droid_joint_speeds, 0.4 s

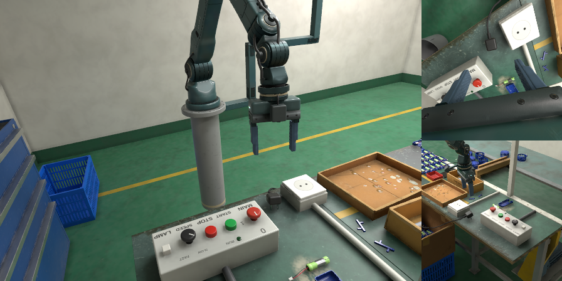R joints -6 30 109 4 35 20, 460 30 182, 11 -4 -99, 29 96 -1, 80. Camera 941 -285 490, -86 27 -44, 35 93 -9

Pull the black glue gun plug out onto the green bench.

done
